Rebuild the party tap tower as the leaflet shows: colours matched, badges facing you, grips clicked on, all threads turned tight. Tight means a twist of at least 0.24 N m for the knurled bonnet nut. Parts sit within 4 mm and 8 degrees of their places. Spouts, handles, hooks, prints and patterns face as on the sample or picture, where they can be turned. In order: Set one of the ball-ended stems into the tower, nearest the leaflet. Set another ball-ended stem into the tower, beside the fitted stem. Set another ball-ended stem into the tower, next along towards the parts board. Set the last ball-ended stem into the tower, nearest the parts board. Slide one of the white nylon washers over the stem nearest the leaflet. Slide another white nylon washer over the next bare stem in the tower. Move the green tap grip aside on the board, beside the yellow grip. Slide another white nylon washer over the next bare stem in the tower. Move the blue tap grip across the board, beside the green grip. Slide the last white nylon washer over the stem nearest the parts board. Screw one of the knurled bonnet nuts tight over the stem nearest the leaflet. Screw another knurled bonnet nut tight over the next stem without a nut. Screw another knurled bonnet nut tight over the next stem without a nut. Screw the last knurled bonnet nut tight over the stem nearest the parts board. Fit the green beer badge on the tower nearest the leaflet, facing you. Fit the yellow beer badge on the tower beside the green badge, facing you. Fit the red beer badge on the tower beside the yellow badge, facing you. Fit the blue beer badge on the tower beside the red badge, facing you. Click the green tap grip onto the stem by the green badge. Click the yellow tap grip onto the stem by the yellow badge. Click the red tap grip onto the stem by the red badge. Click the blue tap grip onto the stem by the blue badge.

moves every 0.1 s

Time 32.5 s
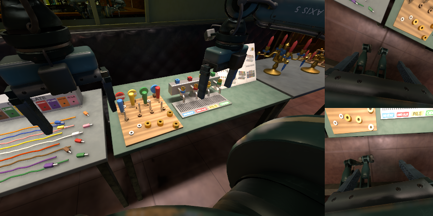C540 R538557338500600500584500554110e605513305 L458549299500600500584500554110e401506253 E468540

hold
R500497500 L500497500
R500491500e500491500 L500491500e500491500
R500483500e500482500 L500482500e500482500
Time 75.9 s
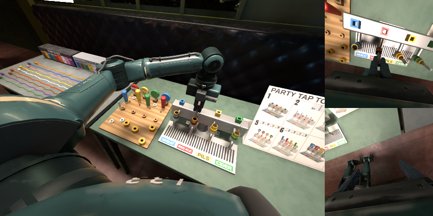C545 R613556244500600500586500449110e613512170 L535601347499600500591501458009e461556341 E532545

L500512500
L500514500
L500516499
L500515500
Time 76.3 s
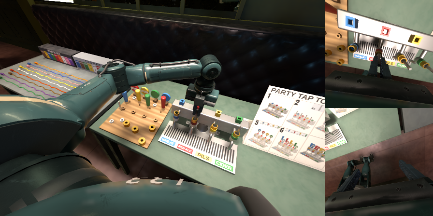C545 R613556244500600500586500449110e613512169 L535607347499600500591501458009e460559340 E532545

L499512500
L500509500
hold
L500502500
hold
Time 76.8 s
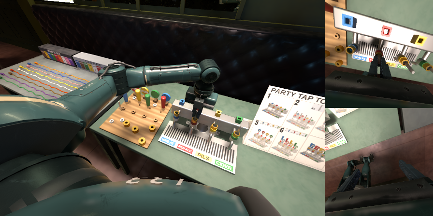C545 R613556244500600500586500449110e613512170 L535609347499600500591501458009e460560340 E532545

hold
L500502500500500500514
hold
L500502500
hold
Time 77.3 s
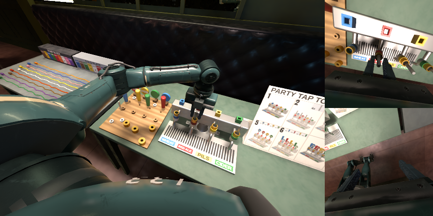C545 R613556244500600500586500449110e613512169 L535610347499600500591501458023e460561340 E532545

hold
hold
hold
hold
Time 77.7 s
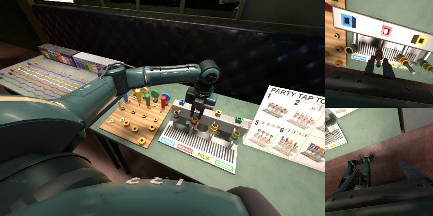C545 R613556244500600500586500449110e613512169 L535610347499600500591501458023e460561340 E532545

hold
hold
hold
L500499500
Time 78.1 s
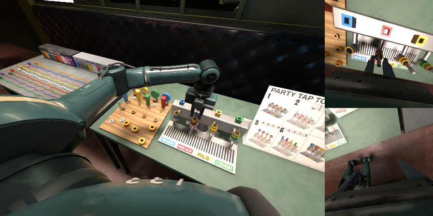C545 R613556244500600500586500449110e613512170 L535610347499600500591501458023e460561340 E532545

L500493500
L500485500
L499472501
L495462503
